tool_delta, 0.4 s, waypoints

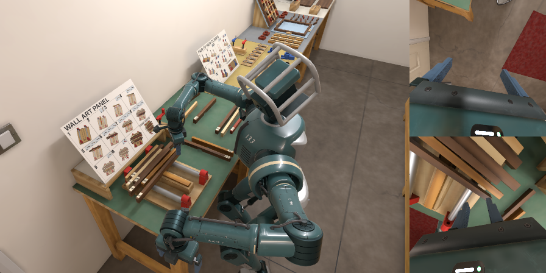R -125 926 908, -1 100 0, -34 0 94, 38. L -71 830 347, 0 100 1, 91 0 -42, 110. Base. Camera 1059, 0 68 73, 100 -1 0

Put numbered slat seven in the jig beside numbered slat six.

R404571500499499562500 L500500500500500500500 B500500500
